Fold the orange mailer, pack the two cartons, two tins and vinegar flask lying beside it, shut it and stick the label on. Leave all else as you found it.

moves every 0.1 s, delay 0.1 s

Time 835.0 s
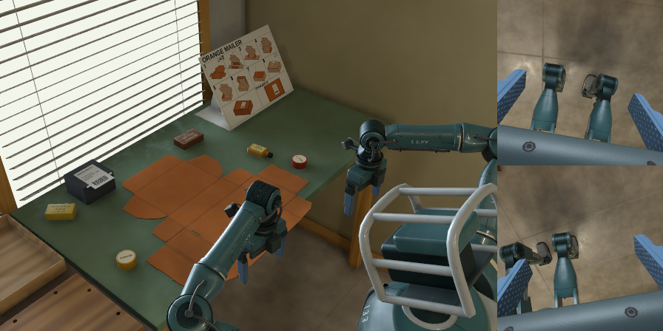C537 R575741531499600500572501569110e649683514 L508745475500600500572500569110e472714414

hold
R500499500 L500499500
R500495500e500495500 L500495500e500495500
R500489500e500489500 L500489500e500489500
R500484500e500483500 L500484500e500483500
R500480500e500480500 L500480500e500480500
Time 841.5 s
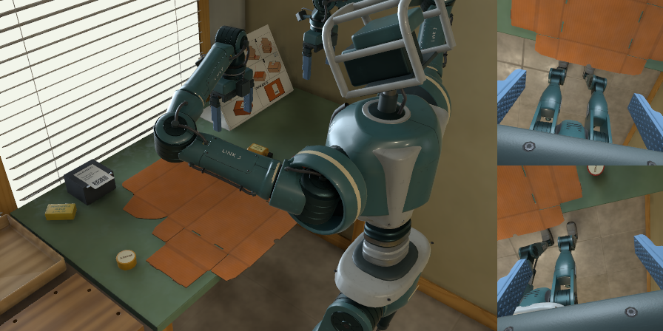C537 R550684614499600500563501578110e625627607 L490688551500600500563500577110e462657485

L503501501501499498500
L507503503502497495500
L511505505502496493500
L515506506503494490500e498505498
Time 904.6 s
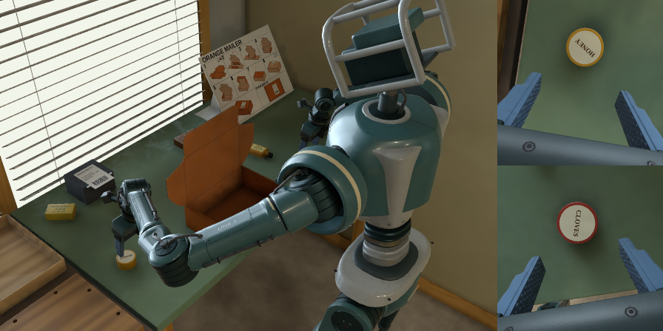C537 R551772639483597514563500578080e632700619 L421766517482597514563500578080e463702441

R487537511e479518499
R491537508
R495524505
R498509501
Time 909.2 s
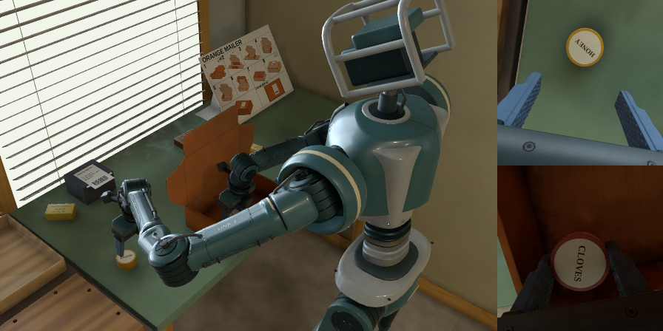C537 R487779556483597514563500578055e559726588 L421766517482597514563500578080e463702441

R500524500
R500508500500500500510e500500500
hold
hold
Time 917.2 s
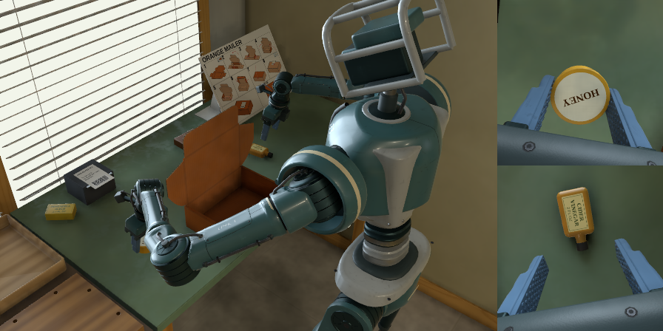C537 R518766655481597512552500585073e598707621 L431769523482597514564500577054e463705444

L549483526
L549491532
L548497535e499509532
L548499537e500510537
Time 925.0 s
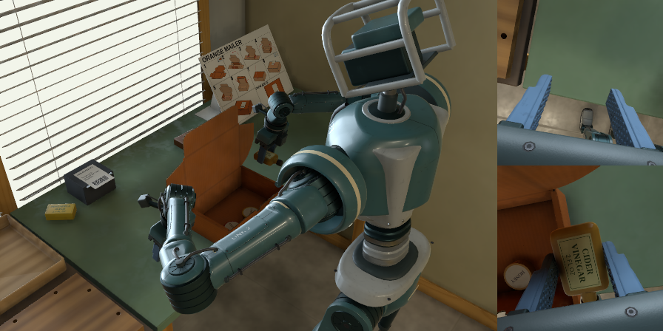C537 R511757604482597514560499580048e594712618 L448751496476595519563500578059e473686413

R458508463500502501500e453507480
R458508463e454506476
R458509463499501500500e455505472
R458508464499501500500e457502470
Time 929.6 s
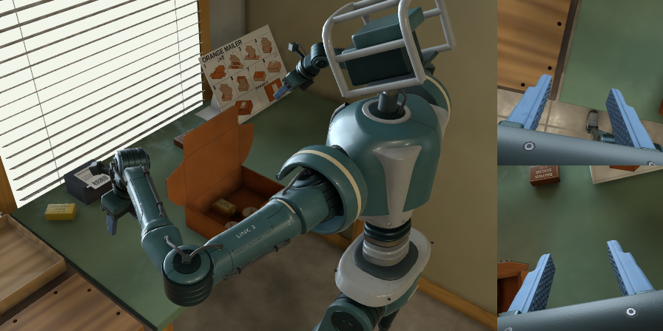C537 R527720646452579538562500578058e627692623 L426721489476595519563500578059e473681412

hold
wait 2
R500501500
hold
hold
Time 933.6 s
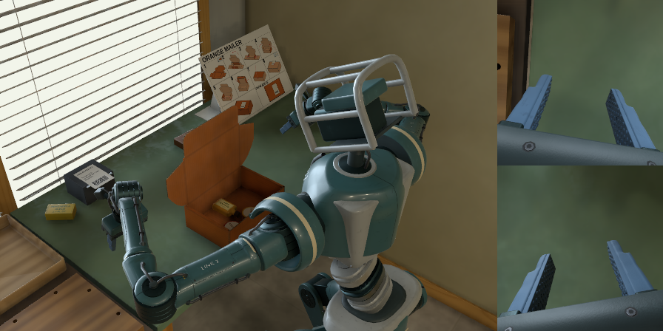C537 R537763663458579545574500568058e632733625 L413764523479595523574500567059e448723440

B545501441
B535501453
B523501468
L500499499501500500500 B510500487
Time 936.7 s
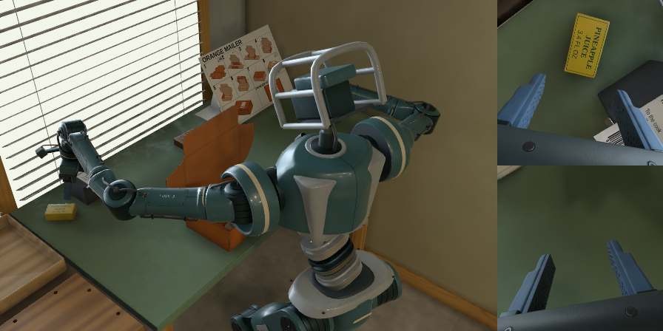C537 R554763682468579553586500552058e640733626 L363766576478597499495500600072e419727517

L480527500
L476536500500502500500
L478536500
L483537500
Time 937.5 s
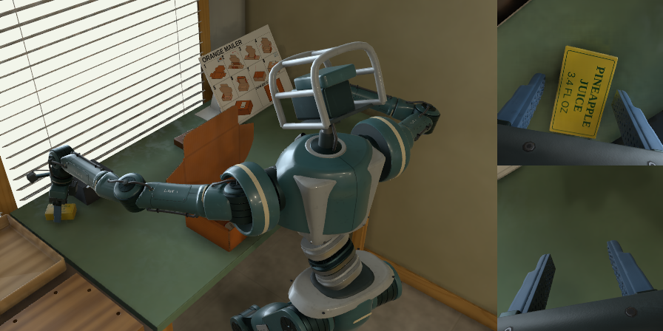C537 R554763682468579553586500552058e640733626 L351789575478598499497500600072e423732531

hold
hold
L500500500500500500460
hold
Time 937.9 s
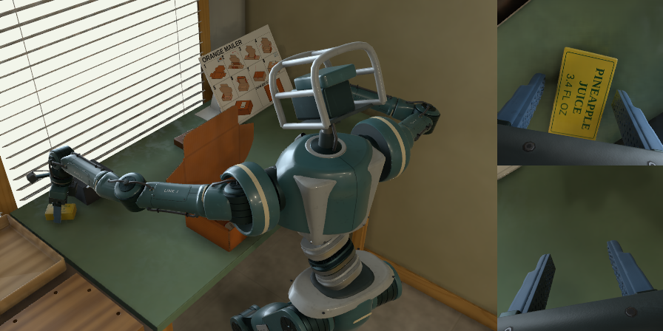C537 R554763682468579553586500552058e640733626 L351789576478597499497500600072e423732531

hold
hold
hold
hold
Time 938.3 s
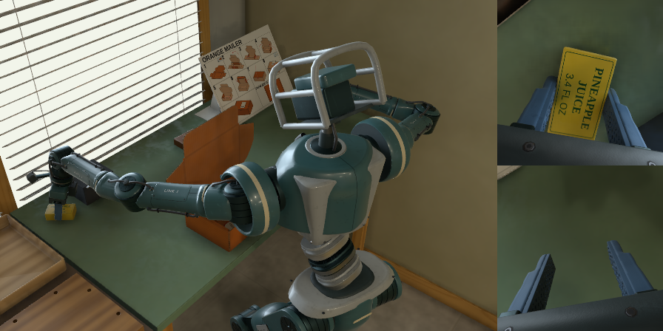C537 R554763682468579553586500552058e640733626 L351789576478597499497500600048e423732531

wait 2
L505486499501503501500e493498477
L511471498501507503500e489497459
L516465496502509503500e490496456
L522472496503512504500e493497454
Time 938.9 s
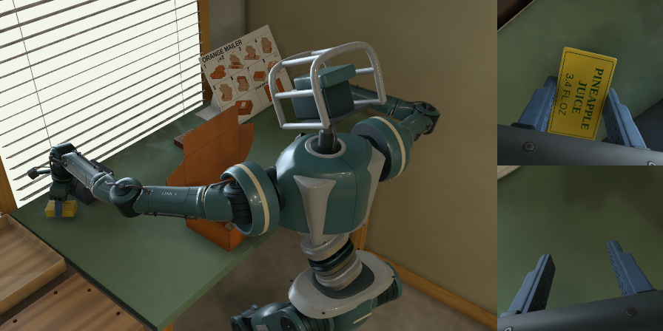C537 R554763682468579552586500552058e640733626 L353783575475597501502499600047e421731523

L527481494503516506500e496498448
L531485493504518507500e499496447
L537484493505522507500
L544483492505527509500
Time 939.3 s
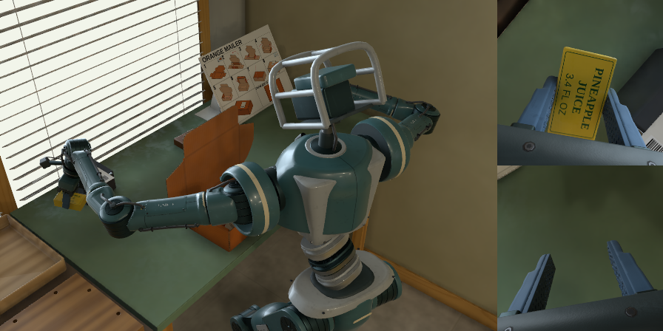C537 R554763682468579552586500552058e640733626 L364774573468594512523496597047e419730502

L552482492506531511500
L558483495507533512500
L559484499507533512500
L561485503507533512500
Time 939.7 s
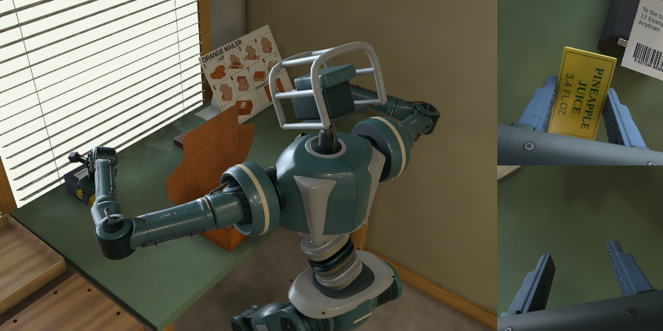C537 R554763682468579553586500552058e640733626 L384767570464587534561495579047e423723479

L551488504506527510500
L528494503503515505500
hold
L500500501500501500500
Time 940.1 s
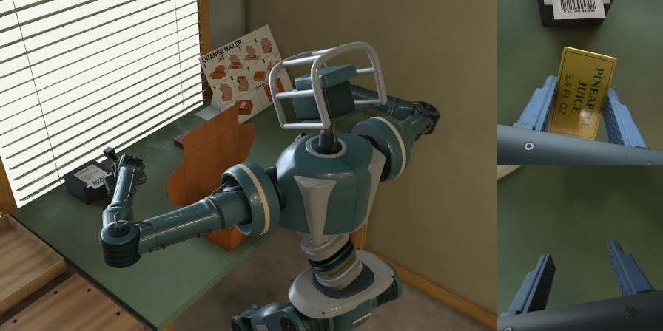C537 R554763682468579553586500552058e640733626 L404763571468579552585500552047e429716467

hold
B499499502
B498497507
B498493515
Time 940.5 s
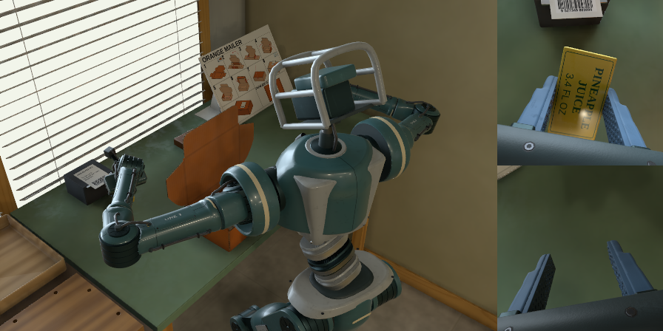C537 R554763682468579552586500552058e640733626 L404763571468579553586500551047e429716467

B497488523
B496483532
B495479540
B494476547
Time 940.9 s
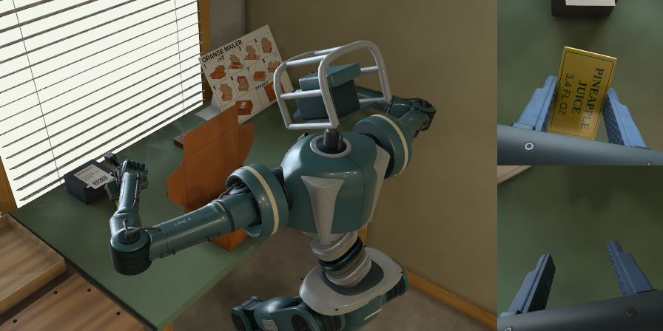C537 R548763683465579550582500557058e638733633 L406763563465579551582500557047e437716461

B493473553
B493470559
B492467565
B492464570
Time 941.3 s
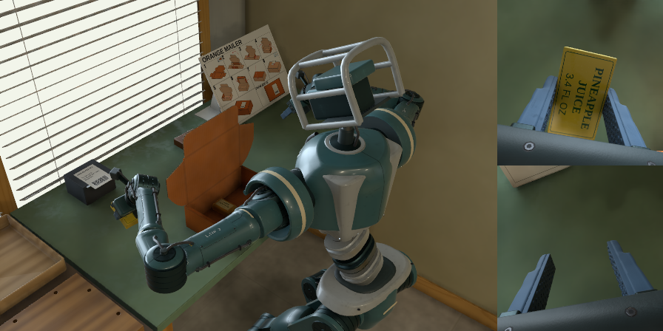C537 R535763684458579545573500569058e631733648 L413763544458579545573500569047e459716448

B492462574
B492461576
L500500500 B491461577
B491460579
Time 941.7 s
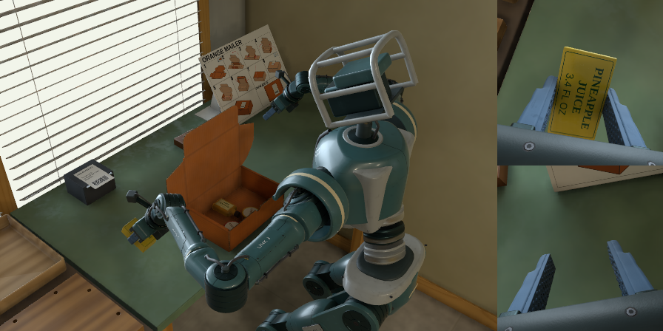C537 R519763684450579536559500581058e618733668 L425763523450579536559500581047e492716436

B491460580
B492460578
B492461575
B492463572
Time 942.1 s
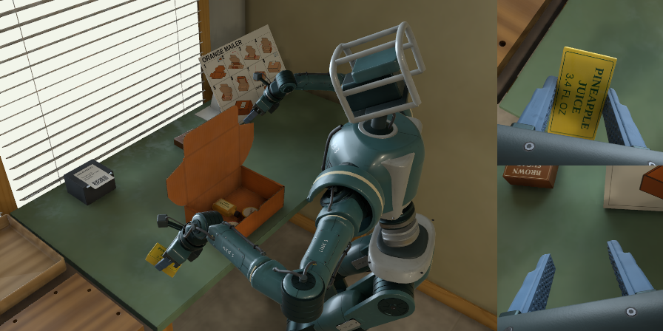C537 R497763677443579522536500593058e600733686 L448763497443579522536500593047e531716431

B492465569
B492467565
B493470559
B494473553
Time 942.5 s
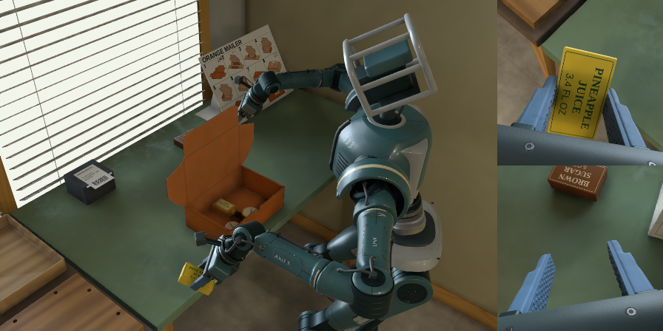C537 R482763668439579510516500599058e580733698 L470763482439579510517500599047e565716434

B494477546
B495481539
B496485531
B497489522
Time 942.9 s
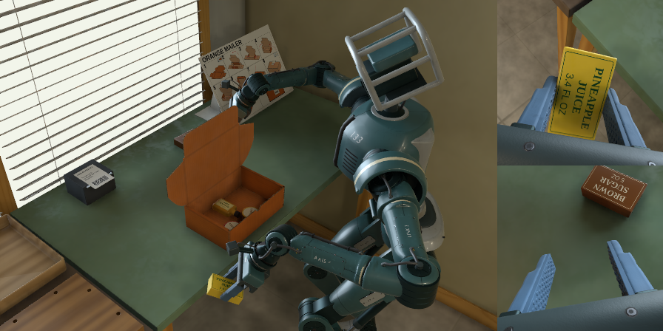C537 R473763661439579502504500600058e566733703 L485763475439579502504500600047e587716440

B498493514
hold
hold
hold
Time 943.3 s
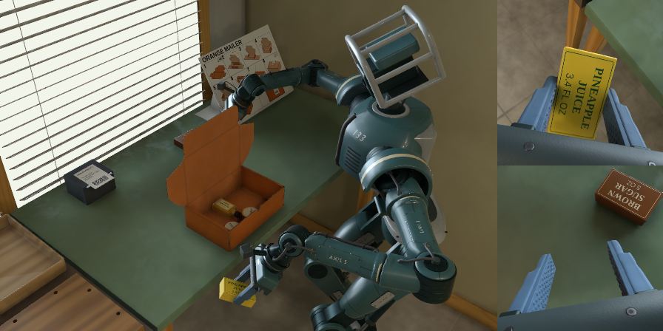C537 R470763658439579498498500600058e561733705 L492763472439579499498500600047e595716443

R491502514503489494525 L496500523499505497500
R481504529505478488500 L491500545498510494500
R475505537506474486500 L487500557497512493500
R476505536507474486500 L488500556498512493500
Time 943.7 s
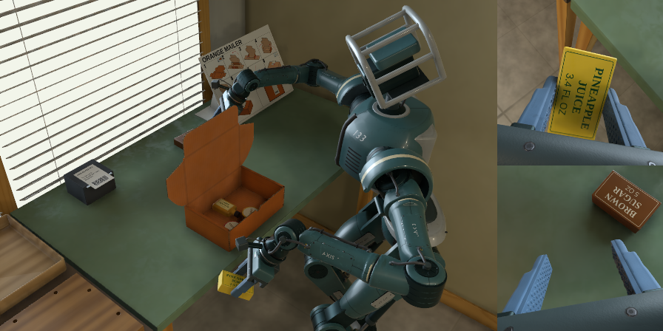C537 R466764663446584493483497598070e559733704 L490763481442581502505501600047e587720443

R477503536507473486500 L489499556498512493500
R478503535507474487500 L489500554498511493500
R481503532506477488500 L491500548498510494500e454513521
R484503528506480490500 L493500540498509495500e462506520
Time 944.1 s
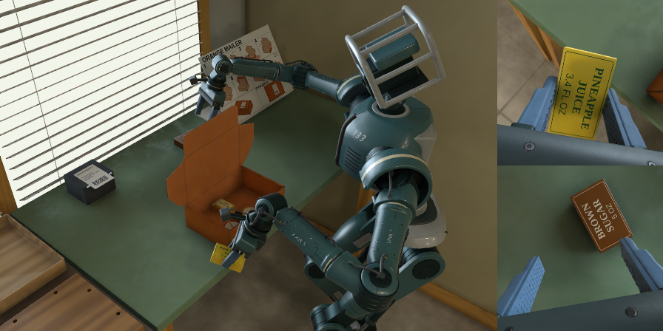C537 R456765678468593483446497584083e546732696 L485763504451587508522504597047e565731449

R487501524505483492500 L493499536499508496500
R491501516504489494500 L491500543499509494500
R496500507 L490500551498511493500
L490499555497512493500
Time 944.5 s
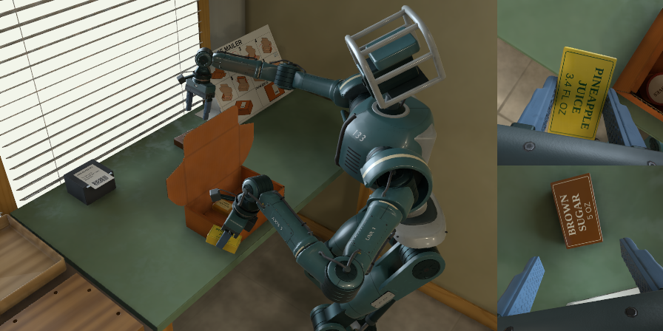C537 R451766687483597482428501570083e533726685 L483763519458590511533504594047e549734458

L490498555498512494500
L490499554498512493500
L490500554498512493500
L490499554498512493500e470491549
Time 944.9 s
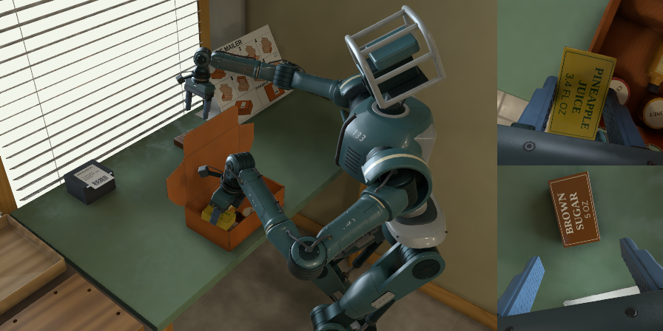C537 R451766688485597484427500568083e532726685 L478763544472595514551502586047e531734476

L490499552498511494500e475489548
L493499534499507496500
hold
L500499500
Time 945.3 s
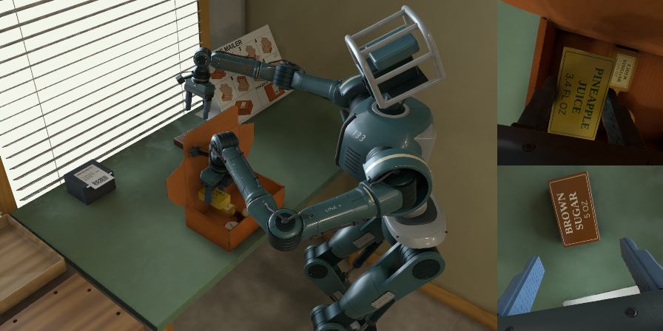C537 R451766688485597484427500569083e532726685 L474763564483598514563500578047e521731495

L500499499500500501500
L500500500
hold
hold
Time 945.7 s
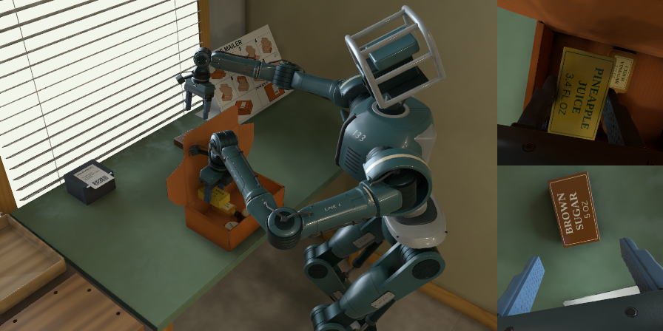C537 R451766688485597484427500569083e532726685 L474763564482597514563500577047e521731495

hold
L499499500
hold
R500499500 L499499500
hold
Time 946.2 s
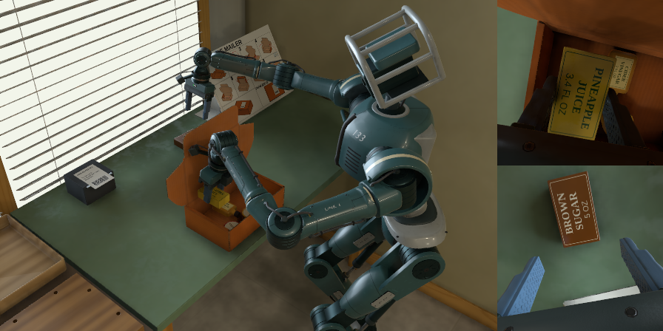C537 R451766688485597484427500569083e532726685 L473763564482597514563500577047e521731495

hold
hold
L499516501
L497533503
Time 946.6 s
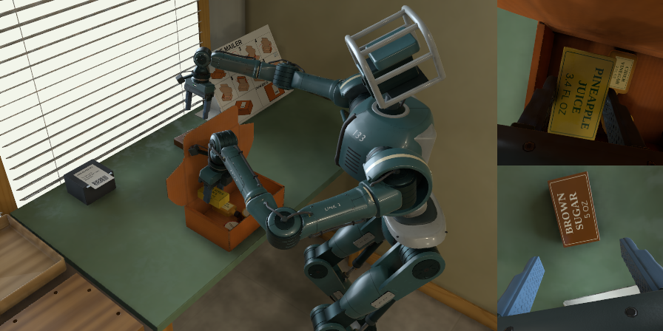C537 R451766688485597484427500569083e532725685 L473763564482597514563500577047e521731495

L496542504
L496541504
L497540503500500500500
L499538501
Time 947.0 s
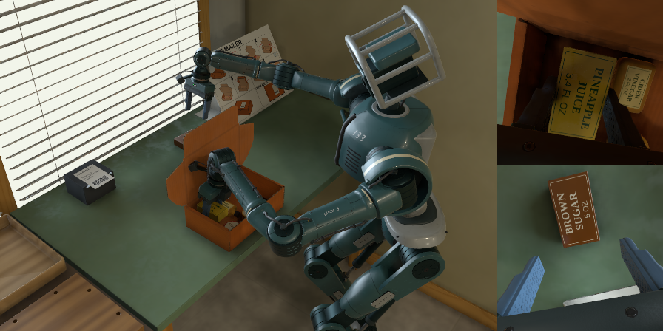C537 R451766688485597484427500569083e532725685 L472778566482597514563500577047e522738496

L500524501
L500509500500500500510
R500500500
hold
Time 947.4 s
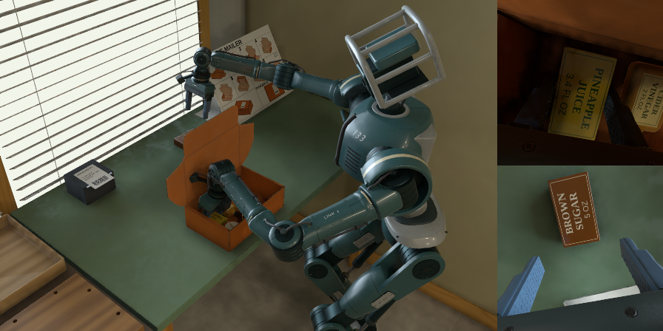C537 R451766688485597484427500569083e532725685 L471788566483597514563500577056e524743497

hold
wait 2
R493514492 L501475499
R487528485 L502451497500499500500
R485536482500501500500 L502441491501496502500e496472490
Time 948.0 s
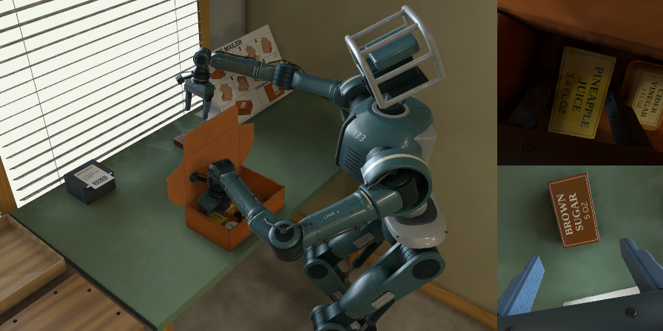C537 R451766688485597484427500569083e531726684 L472788566483598514563500577057e523742497

R486535484 L504448482502491504503e501477482
R489537487 L504458468503483509500e510485468
R492537491 L504471455504476512500
R496524496 L504481448505473515500
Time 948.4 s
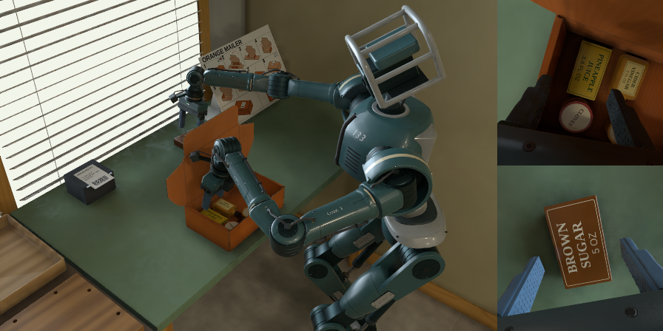C537 R444783680485597484428500569083e526731675 L473763558474596514552502585060e524733489

R498508498500500501460 L505488447505472515500
L505490445505471515500
L505491449505473514500
L503495467503483509500
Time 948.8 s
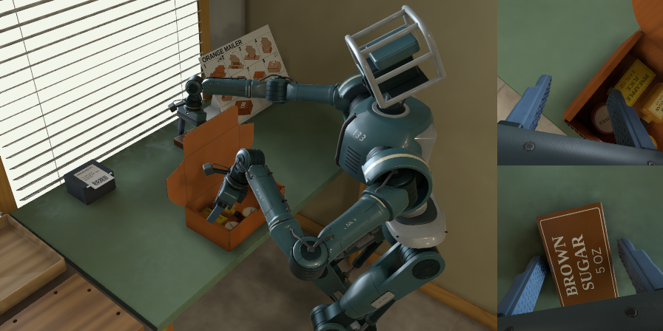C537 R443789679484597484428500569073e525733673 L475756536450586505514502599060e536733471

L501498488501494503500
hold
hold
hold
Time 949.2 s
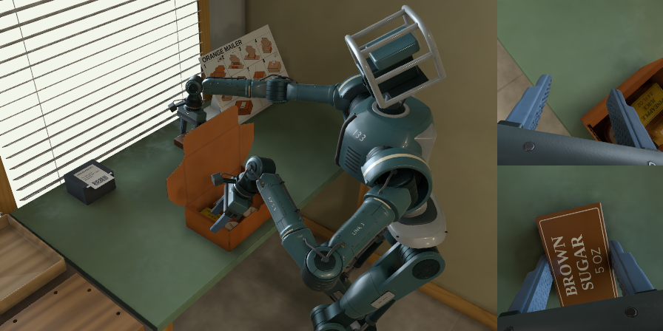C537 R443789679484597484428500570058e525733673 L476755528443582499498500600060e541734465

hold
hold
hold
L500501501
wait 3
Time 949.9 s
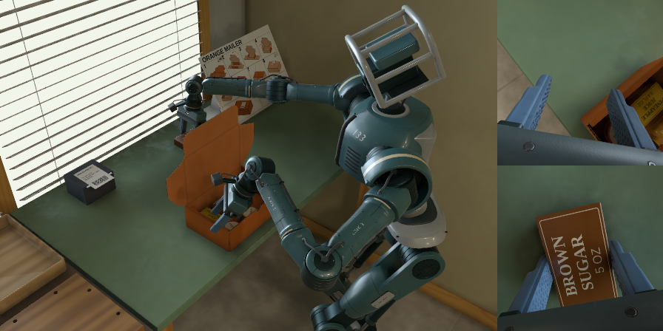C537 R443789679484597484428500570058e525733673 L476755528443582499498500600060e541734465

R505485497499504502500
R510469494498507504500
R514463493498510505500
R518470487496514507500
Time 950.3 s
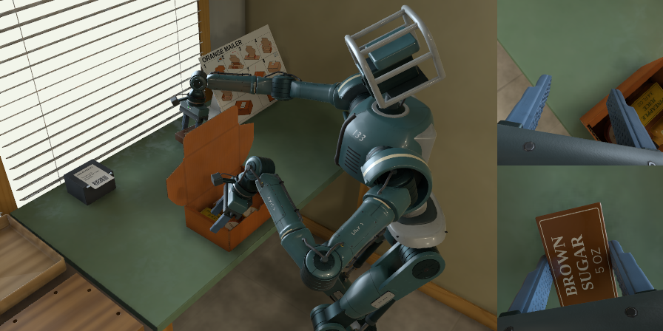C537 R445783678481597484432498573058e530734680 L476755528443582499499500600060e541734465

R522479483495517509500e537505536 L500500500
R525482481495519511500e539502534
R528482478494522512500e541499531
R532480475493526514500
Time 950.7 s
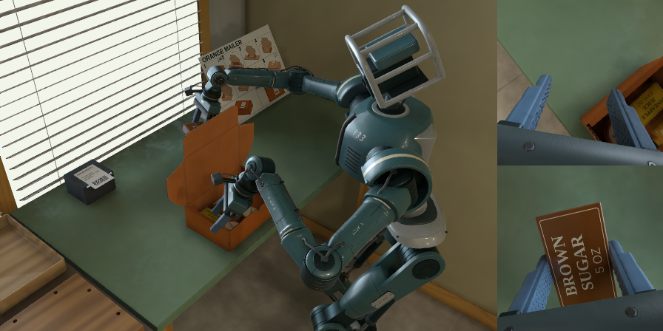C537 R454772671462592486455494589058e544735694 L476755528443582499499500600060e541734465

R536479473492528515500
R538478472491529516500
R527484479493521512500
R512492490
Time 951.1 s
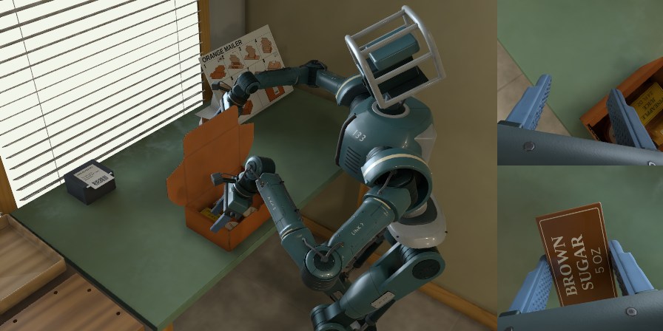C537 R467765661442582496490497599058e560734704 L476755528443582499499500600060e541734465

hold
hold
hold
B500501499
B499504494
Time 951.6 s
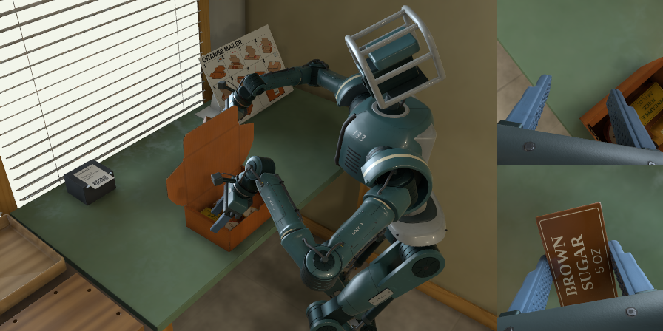C537 R470763659439579498498500600058e562733705 L476755528443582499499500600060e541734465

B497509488
B496514481
B495518475
B494522470
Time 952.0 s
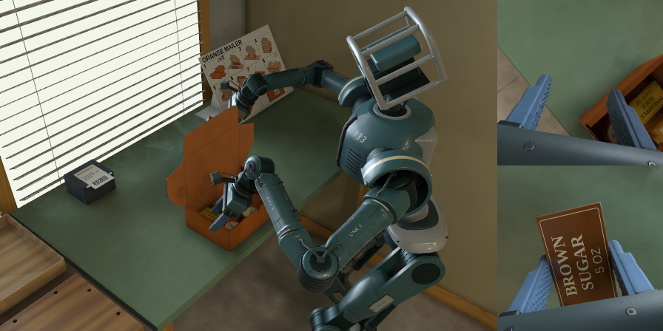C537 R474763660438579500501500600058e567733703 L475755529443582501502500600060e538734464

B494525465
B493529461
B492531457
B492534453
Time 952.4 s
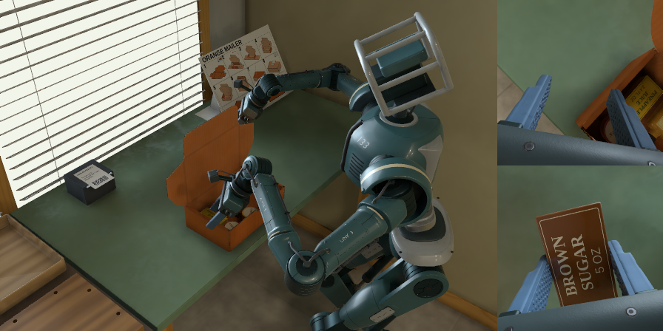C537 R483763662439579506509500600058e582733696 L474755531443582506510500599060e530734461

B492536450
B491538448
B490539446
R501499499 B491539446
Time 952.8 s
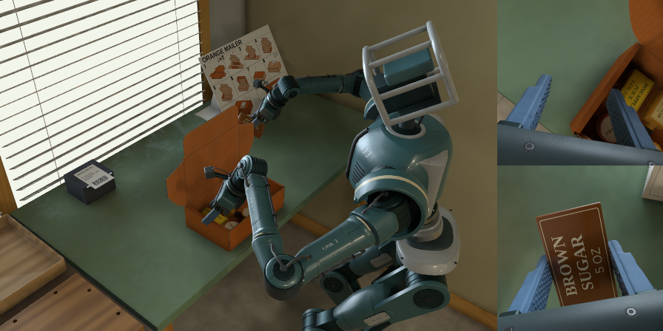C537 R502763663440579515525500597058e603733683 L472755536445582515526500597060e517734458

B491540445
B491540446
B491538448
B491537449
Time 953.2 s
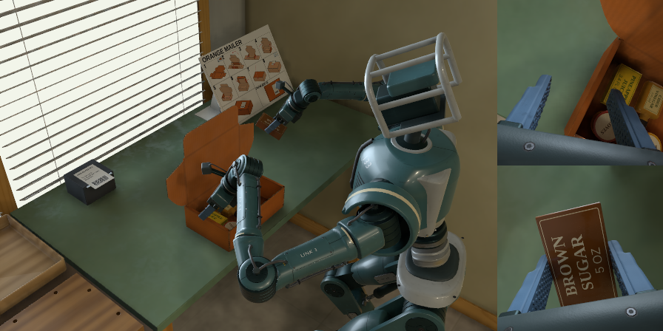C537 R521763661444579525540500592058e624733665 L471755541448582523541500591060e503734457

B492535451
B492533454
B493530459
B493527463
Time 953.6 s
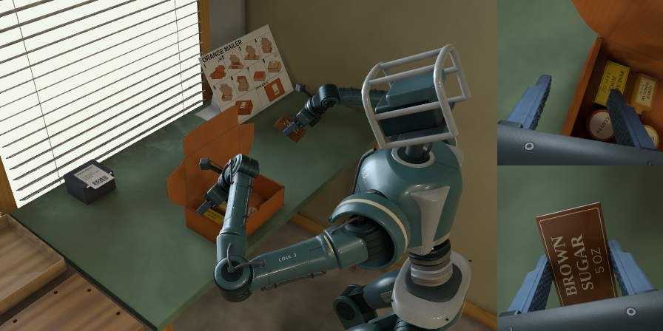C537 R537763658448579532553500585058e639733647 L470755546452582531554500584060e490734458

B494523469
B495519473
B496515479
B497510485
